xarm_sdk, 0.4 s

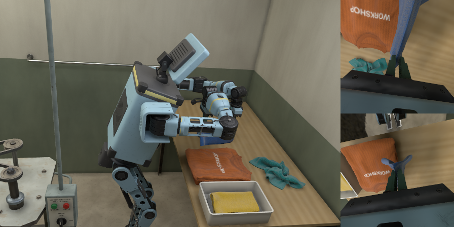R 365 3 1051, 0 0 -100, -3 100 0, 4. L 542 0 1051, 1 0 -100, 0 100 0, 10. Base. Camera -224 -1564 1981, 20 86 -47, 98 -17 11
right.set_servo_cartesian([365.1, 2.6, 1051.0, -179.9, 0.2, -178.0])
right.set_gripper_position(34)
left.set_servo_cartesian([541.9, -0.1, 1051.4, -179.8, 0.4, -180.0])
left.set_gripper_position(78)
base.move(0.0, 0.0, 0.0)

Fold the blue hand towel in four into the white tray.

right.set_servo_cartesian([364.2, 2.7, 1050.8, -179.8, 0.1, -178.0])
right.set_gripper_position(19)
left.set_servo_cartesian([542.1, 0.3, 1051.2, -179.8, 0.5, -180.0])
left.set_gripper_position(39)
base.move(1.1, -69.8, 0.2)
